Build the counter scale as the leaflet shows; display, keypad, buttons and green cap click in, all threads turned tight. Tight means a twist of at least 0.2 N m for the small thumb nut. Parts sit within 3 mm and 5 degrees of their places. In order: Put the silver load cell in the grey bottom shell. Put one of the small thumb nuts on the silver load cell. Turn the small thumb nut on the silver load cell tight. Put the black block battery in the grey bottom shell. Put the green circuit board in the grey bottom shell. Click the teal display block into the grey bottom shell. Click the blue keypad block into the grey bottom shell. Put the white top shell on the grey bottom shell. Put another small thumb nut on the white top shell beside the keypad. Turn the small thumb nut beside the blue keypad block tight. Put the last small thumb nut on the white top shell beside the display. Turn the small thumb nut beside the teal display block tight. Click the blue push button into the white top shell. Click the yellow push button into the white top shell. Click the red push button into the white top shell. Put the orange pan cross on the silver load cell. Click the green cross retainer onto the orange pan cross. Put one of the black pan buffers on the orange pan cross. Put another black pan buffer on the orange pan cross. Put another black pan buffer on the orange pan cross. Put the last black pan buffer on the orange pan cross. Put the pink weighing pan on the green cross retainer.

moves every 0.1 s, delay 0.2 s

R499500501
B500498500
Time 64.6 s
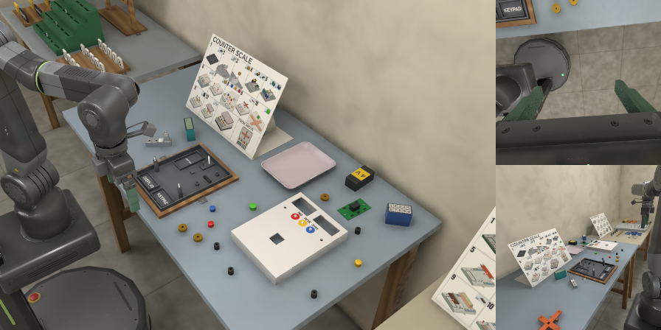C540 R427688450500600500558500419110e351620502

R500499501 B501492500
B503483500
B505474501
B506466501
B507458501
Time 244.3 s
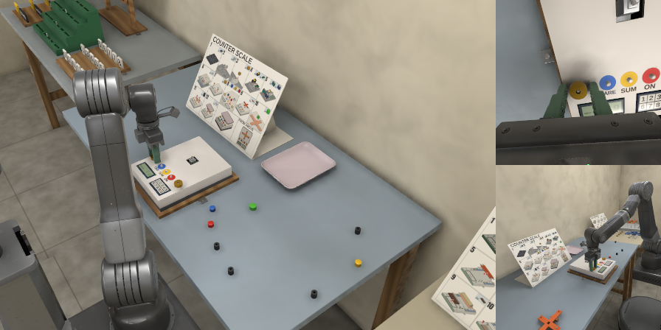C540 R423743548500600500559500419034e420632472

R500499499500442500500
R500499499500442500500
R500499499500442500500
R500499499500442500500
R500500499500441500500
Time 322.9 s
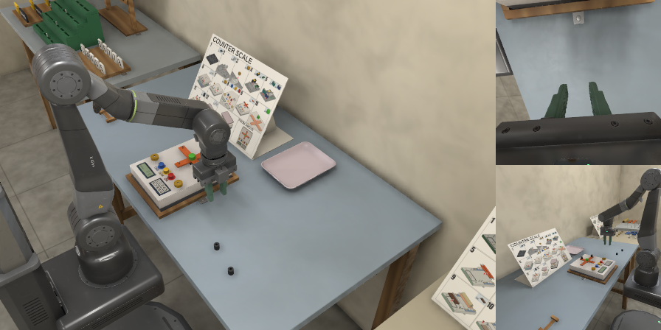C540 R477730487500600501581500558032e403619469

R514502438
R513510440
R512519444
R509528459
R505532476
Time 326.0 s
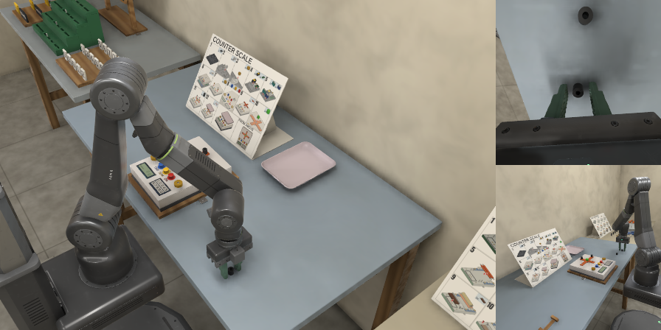C540 R487757446500600500581500559032e433625464

hold
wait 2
R499485501
R498469502
R495454509
R490448520500501500500
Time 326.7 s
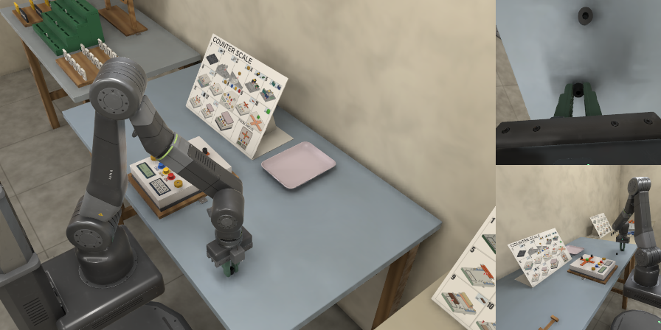C540 R487755446500600500581500559014e431624464

R483457538
R476474552
R473489559
R472497561
R472501562
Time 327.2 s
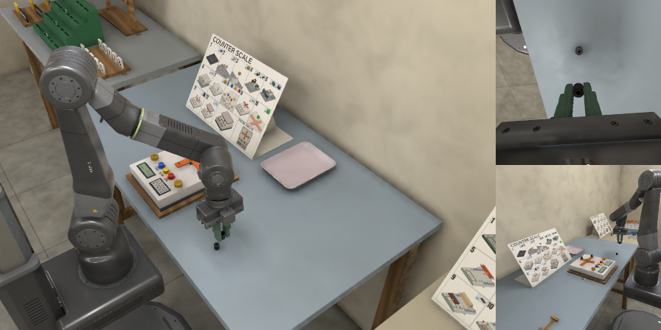C540 R480734460500600499581500558014e406619467

R471501563
R471501563501501500500
R471501563
R472501563
R472501563
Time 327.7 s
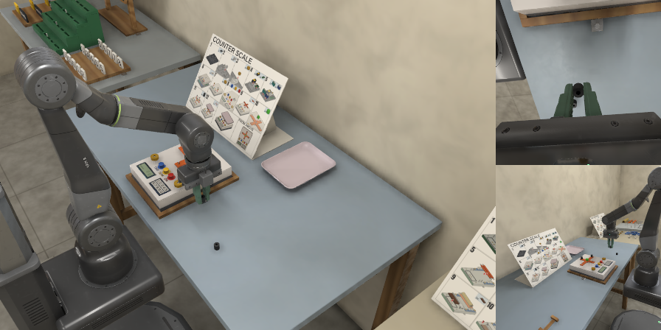C540 R465733493501600499582500558014e396619465

R472501562
R472502561
R475503554
R480504544
R487505529
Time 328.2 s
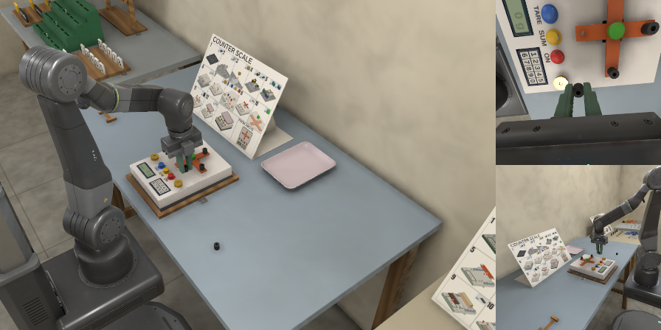C540 R450733525501600499582500557014e400619470

R493506517
R497504508
hold
hold
hold
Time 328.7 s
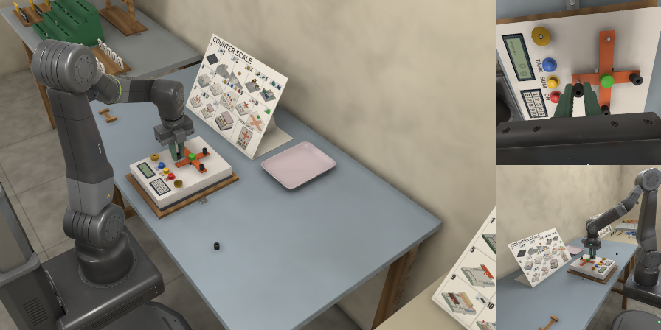C540 R444735540500600500582500557014e403620479

hold
hold
R500500498
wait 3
R500503500500501500500
R500507500500502500500
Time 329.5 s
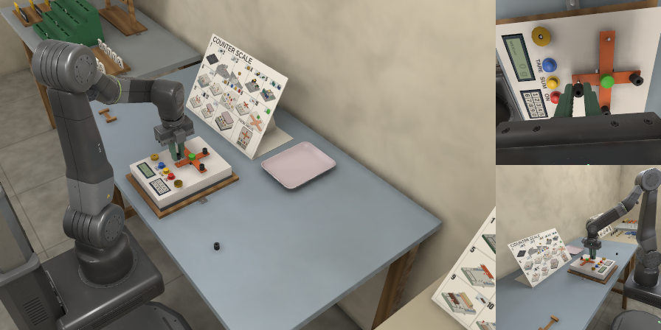C540 R444735539500600500582500557014e402620479

R500508500
R500506500
R500504500
R500504499
R500505499
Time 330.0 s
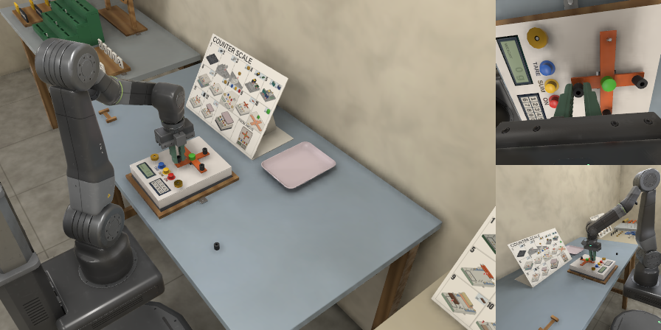C540 R444738540500600500583500556014e403620481

R500505500
hold
hold
hold
R501500498
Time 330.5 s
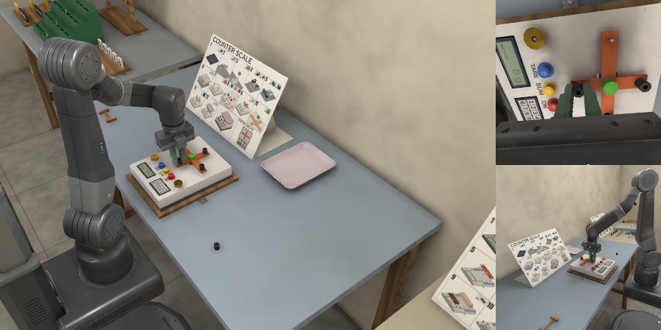C540 R444740540500600500583500556014e404621482

hold
R501501498
R500501499500500500510
hold
hold
hold
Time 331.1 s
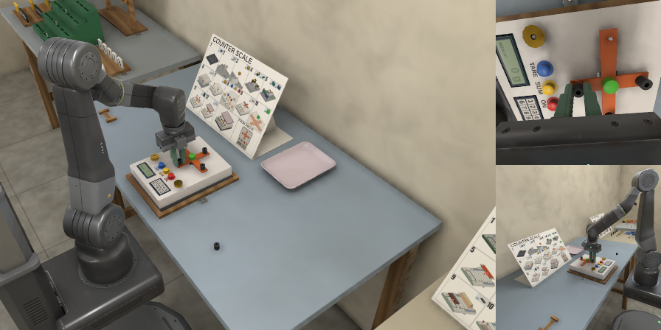C540 R444741539500600500583500556014e404621482

R500498499
R501488497
R504479491
R513482470
R522491450500499500507
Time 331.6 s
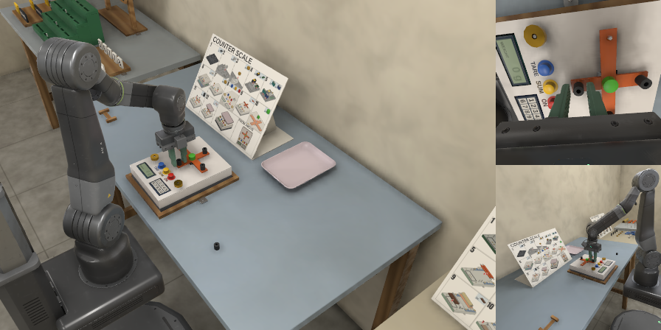C540 R444739539500600500583500556024e404620481

R527497439
R527499438
R527500438
R527500438499499500500
R528500438
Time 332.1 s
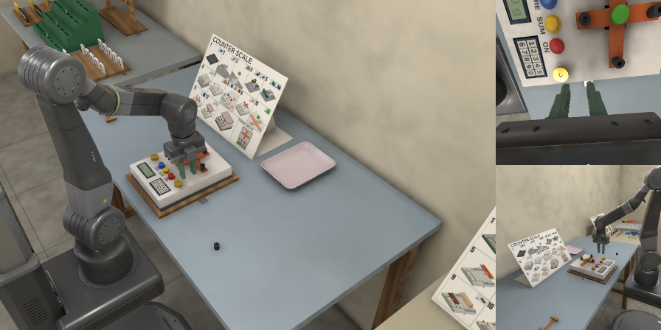C540 R455734515500600501582500557024e399619467

R528501438
R528504438499499499500
R526509441
R521518453
R514526468499499500500
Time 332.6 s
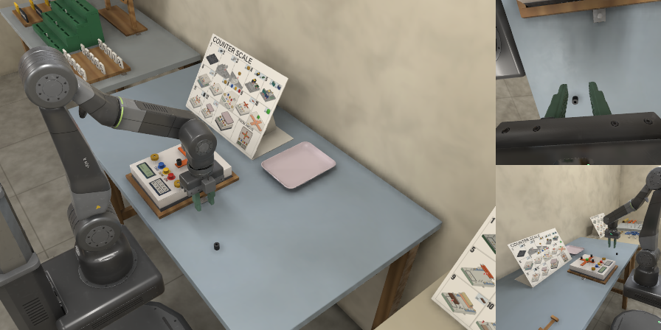C540 R470734482500600501582500558031e399619466

R508525483
R503518493
R500509498
hold
hold
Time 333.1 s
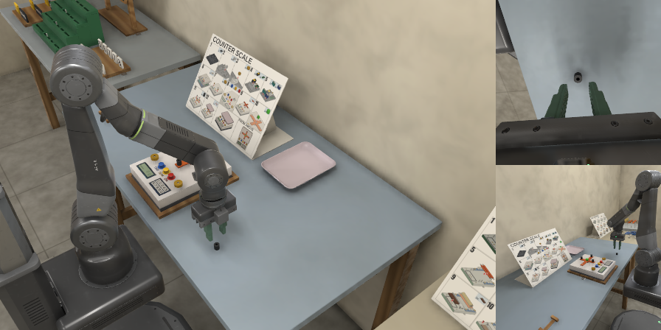C540 R476745467499600501581500559031e412620469

hold
hold
hold
R500500501
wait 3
R499507500
R499516500
R499524500
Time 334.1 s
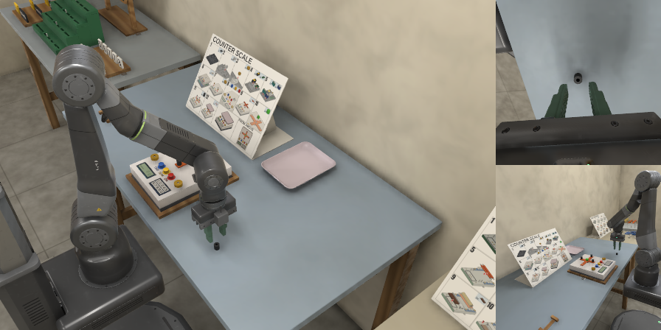C540 R476746467500600500581500559031e413620469

R500525500
R500518500
R500509500
R499503500
hold
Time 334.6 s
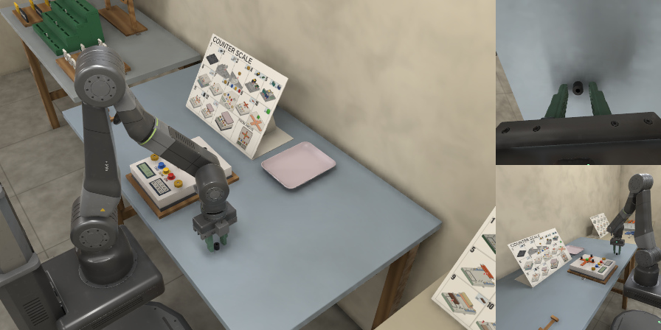C540 R477756467500600500581500559031e423622471

hold
R499500501500500500468
hold
hold
hold
hold
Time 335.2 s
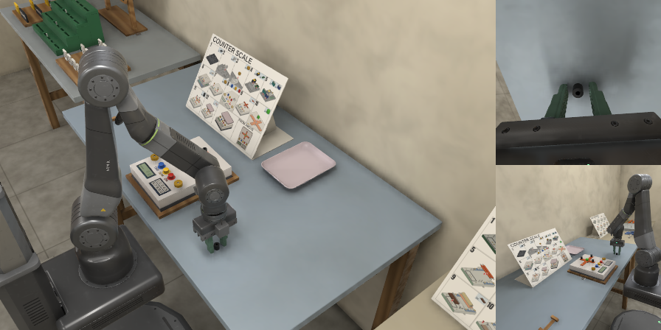C540 R476757467500600500581500559031e424622472

hold
hold
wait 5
R499485500
R499469501
R497452505
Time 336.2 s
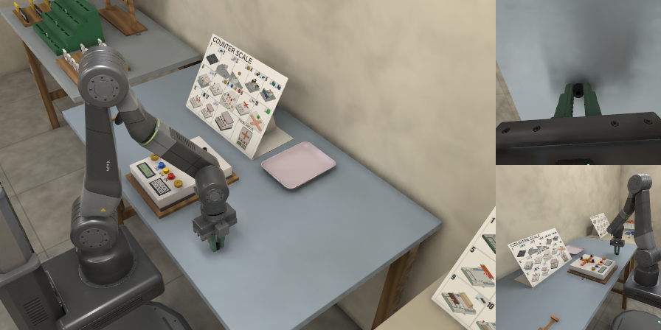C540 R476757467500600500581500559014e424622472

R496443513
R489450530
R483465547
R480482559
R479494564
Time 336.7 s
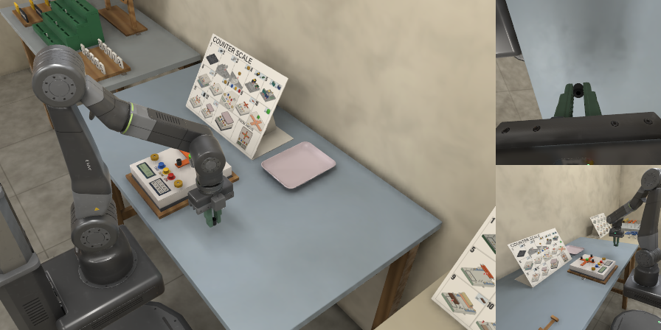C540 R474734473500600500581500559014e401619466

R478500565
R477501565
R477501566
R477501566
R478501566501501500500
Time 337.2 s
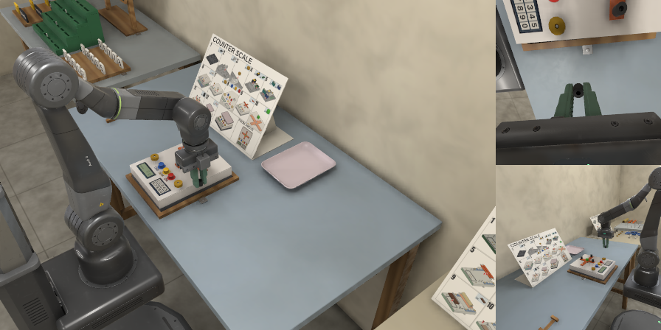C540 R463729506500600499581500559014e397619465

R478501566
R477502566
R478503564
R481507555
R485512543
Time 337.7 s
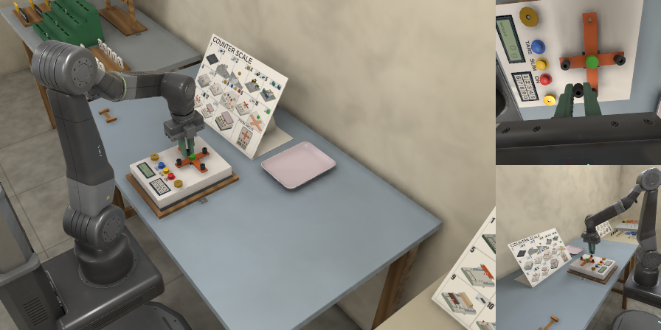C540 R451729540501600499582500558014e404620479

R490514527
R495513513
R498508504
hold
hold
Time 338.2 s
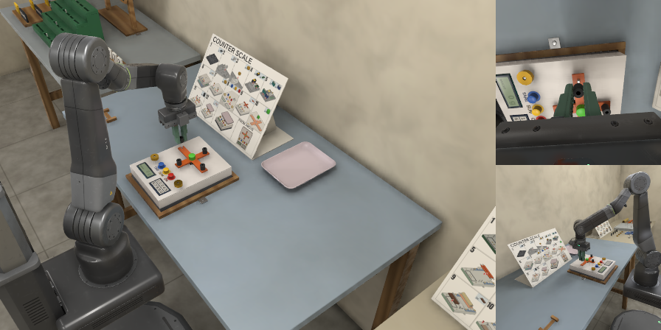C540 R444734560500600500582500558014e406623493

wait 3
R501499499
hold
hold
R500500499
hold
hold
R500503498500499500500
R500507498
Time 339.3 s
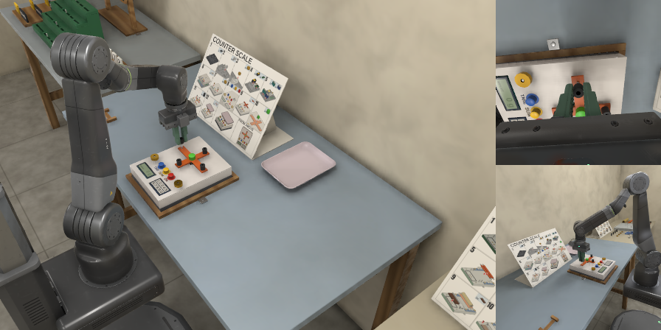C540 R444735560500600500582500558014e406623494

R500507499
R500505499
R500504499
R500504499
R500505499
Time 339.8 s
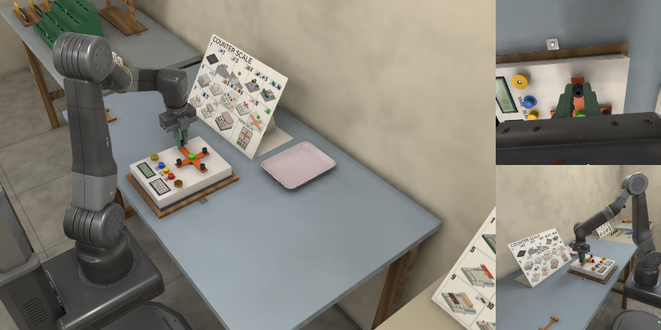C540 R444738559500600500581500559014e407624495

R500505499
hold
hold
hold
R500500499
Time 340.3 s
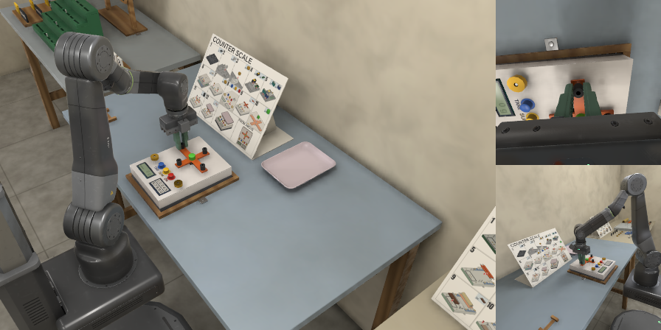C540 R444740559500600500581500559014e407624497

R500501499500500500511
hold
hold
hold
hold
hold
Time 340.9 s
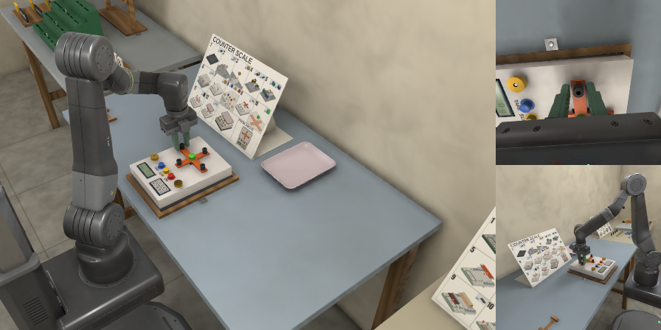C540 R444741559500600500581500559025e407624497

R500498499
R501487499
R506476497501500499500
R526474489504500495500
R547479480506499492492
R560488475507499491500
R564495475507500490500
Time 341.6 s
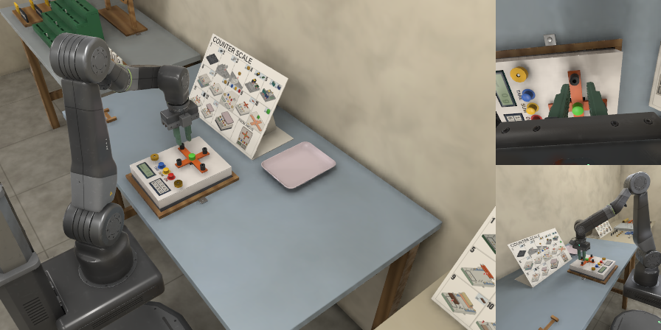C540 R449733558503600502581496559025e407622491

R565499474507500490500
R565499474506499490500
R565499474506499490500
R564500474507500490500
R563505474507500489500
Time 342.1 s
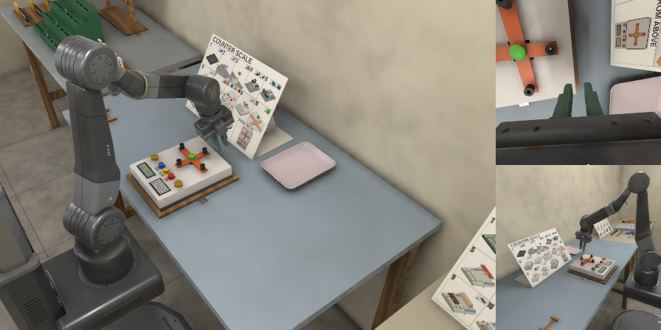C540 R482730545519597515578476558017e412622485

R559512476506500490500
R545523482505500492500
R529530489504500494500
R513527494
R505518497
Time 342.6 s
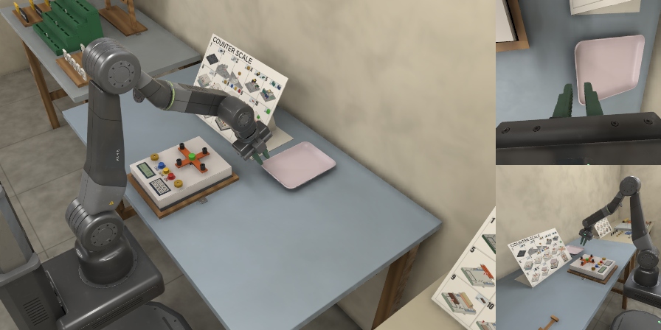C540 R512735533534590526572457554017e426625487

R500509499
hold
hold
hold
hold
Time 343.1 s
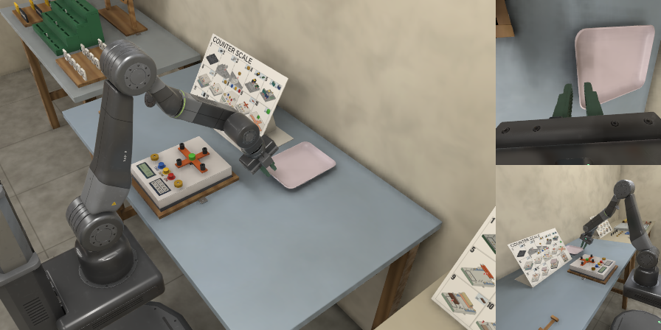C540 R516744532536589528571454554017e432628490

hold
R498499500
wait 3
R502506503500501500500
R505513507500502500500
R506516507
R506515505
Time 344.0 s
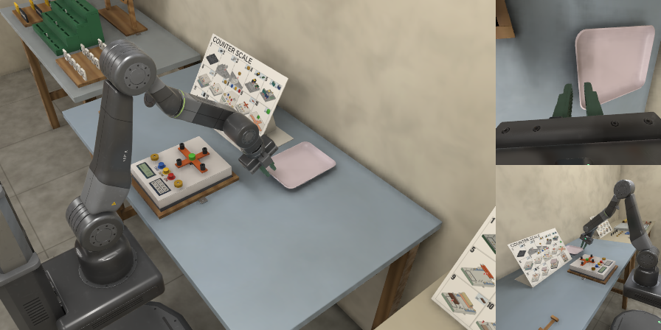C540 R516744532536589527571454553017e433628491

R506515504
R506514504
R504510503
R501505502
R500501500
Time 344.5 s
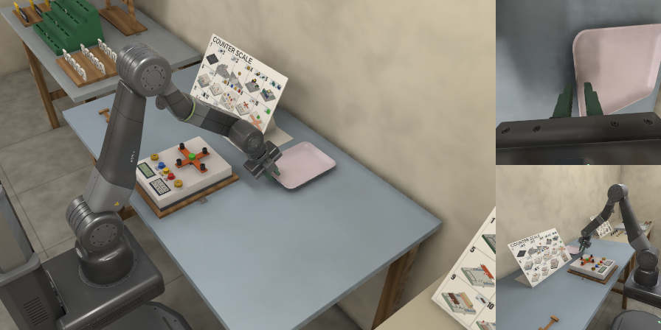C540 R520753535537589527572455553017e440633497

hold
hold
R499500500500500500483
hold
R499499500
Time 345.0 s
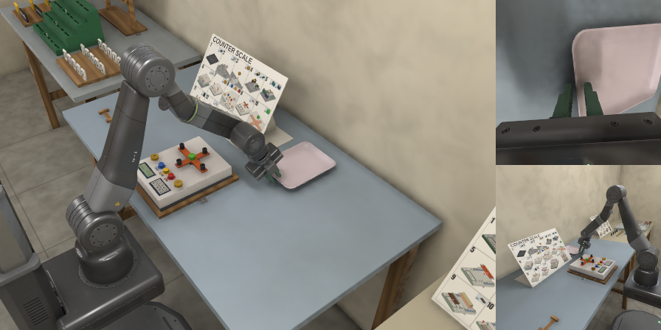C540 R521755536537589527572454552017e441634497

hold
hold
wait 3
R499485499500503499500
R500469499500508499500
R499450498501517500500
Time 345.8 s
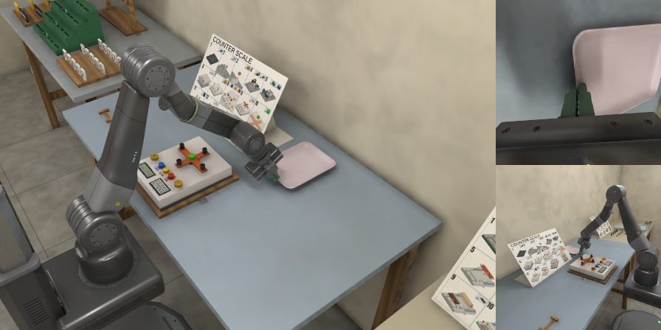C540 R520755536536589527572455553002e441634498

R496440499501524500500
R484440504500527499500
R470448511500528499500
R455467517500528499500
R445484521501528499500
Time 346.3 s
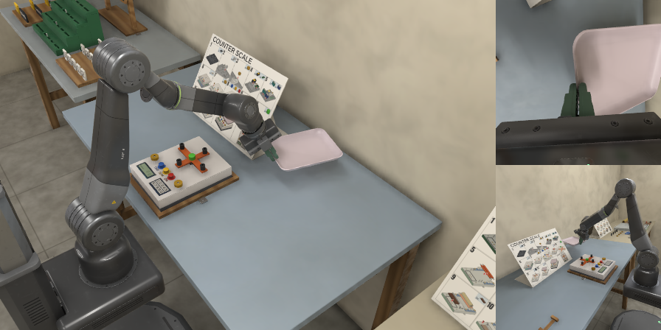C540 R518730536543589513585455526002e426626491

R439495523501528500500
R437499524501528501500
R437501524500528501500
R437502524500528500500
R437502524500528500500
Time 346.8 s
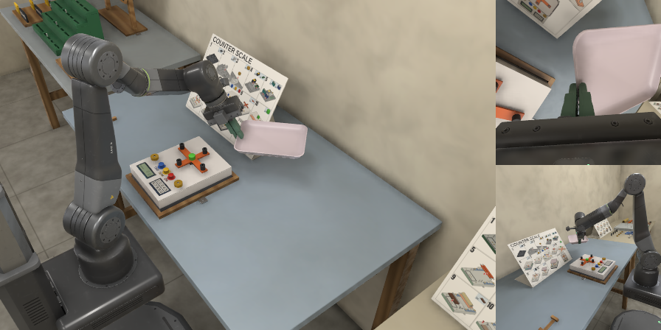C540 R489720547545589490587454480002e412623492

R436501524500528501500
R436503524500528501500
R438507523500526501500
R449515519500519501500
R463522514500510501500
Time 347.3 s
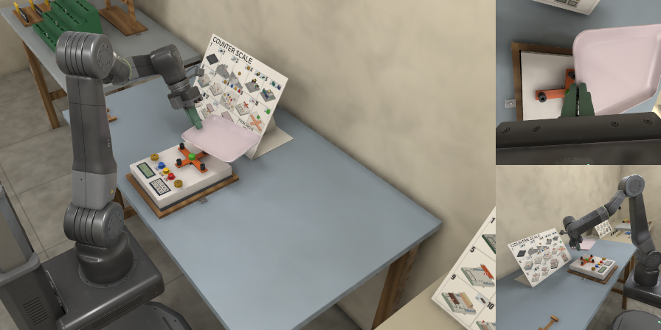C540 R456721559534589469564454439002e405626503

R479522507500504501500
R491517502
R497509500
hold
hold
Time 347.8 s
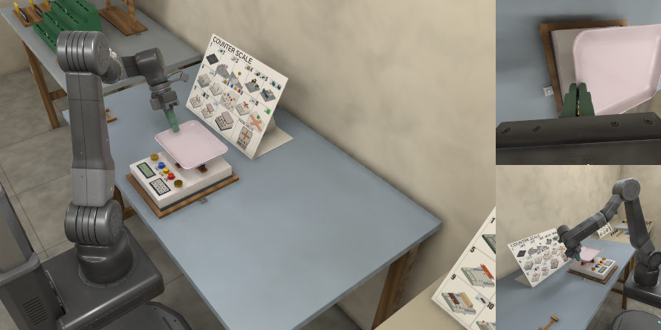C540 R439730566527589463552454428002e401630512

hold
hold
R501499498
hold
R501499498
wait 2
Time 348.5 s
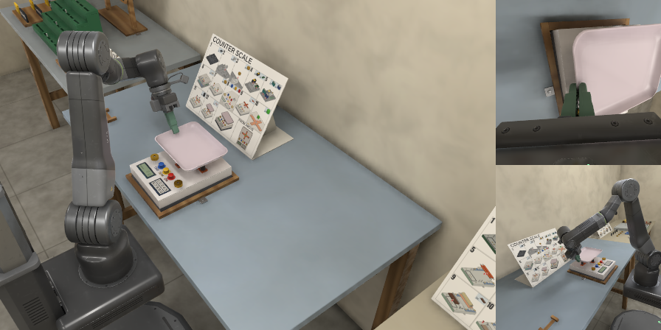C540 R439731566527589463552455428002e401630512

R500503499
R499506498
R499506498
R500505499
R500504499
R500503499
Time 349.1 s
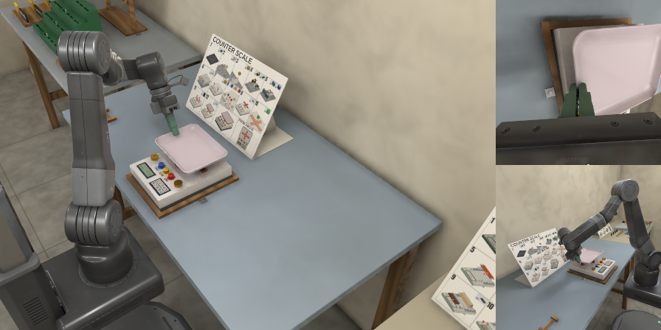C540 R439733566527589463552455428002e402630513

R500502499
hold
R501500499
hold
hold
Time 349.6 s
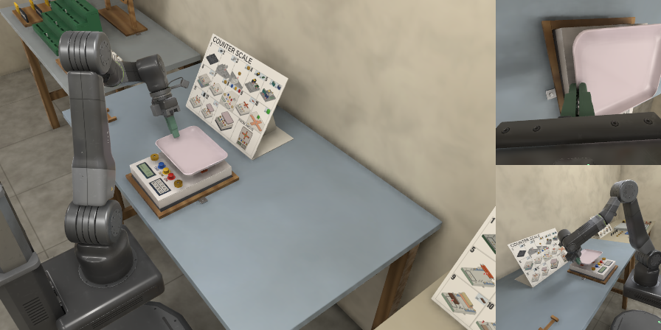C540 R439735566527589463552455428002e402631514

hold
R499500498
R499501498500500500513
hold
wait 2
R500498499
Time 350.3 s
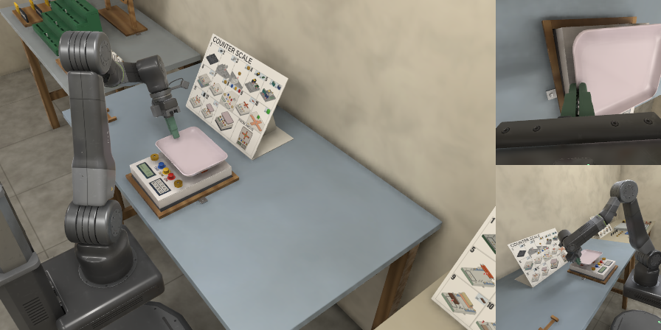C540 R439736566526589464553455428002e402631515

R498493501
R496487504
R494480507
R494474508
R496468505
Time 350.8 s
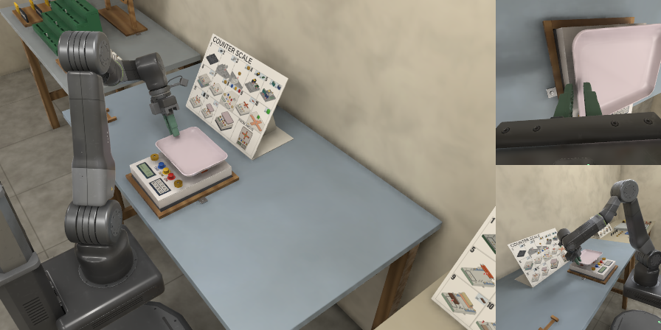C540 R438733567527589463552455428015e401631514

R499463501
R500458499
R500457499500500500540
R500466499500500500540
R500480498500500500540
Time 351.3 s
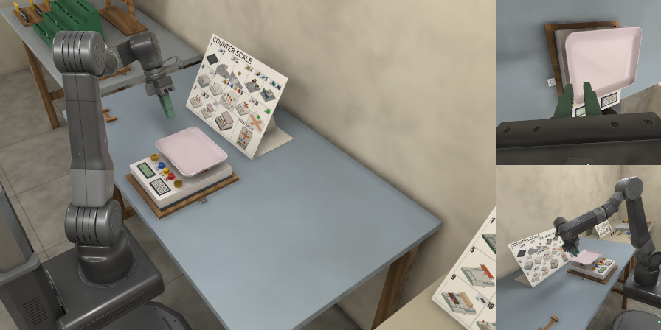C540 R436715570527589463552455428015e400628508

R500491498500500500540
R500497498500500500540
R500499499500500500527
hold
R501500499
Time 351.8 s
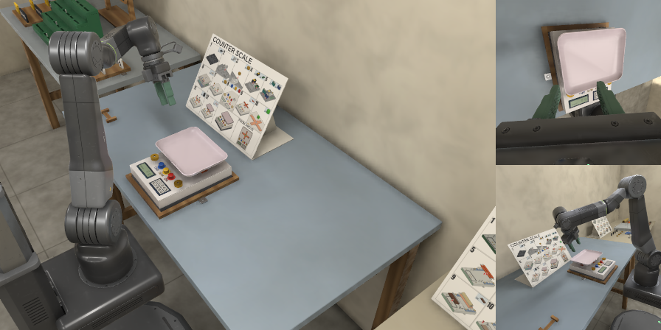C540 R436705569526589464553455428055e400627505

hold
hold
hold
hold
hold
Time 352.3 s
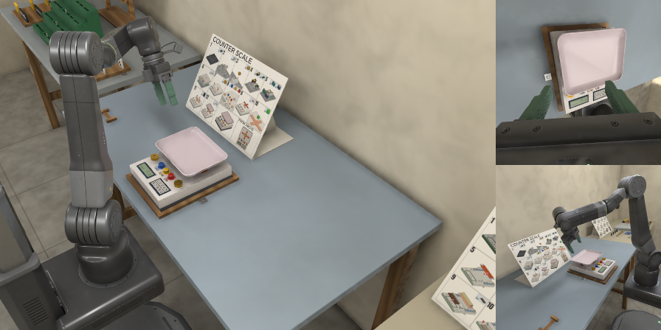C540 R436705569526589463553455428080e400627505

hold
hold
hold
hold
hold
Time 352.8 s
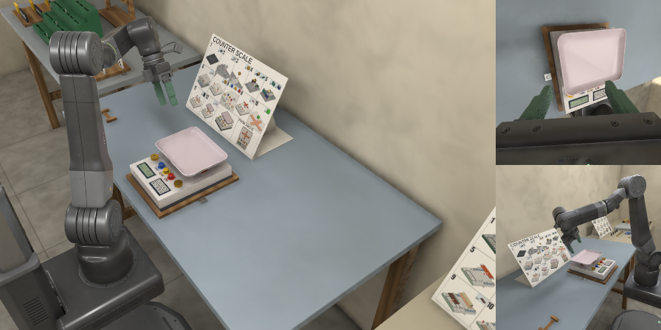C540 R436705569526589463553455428080e400627505

done
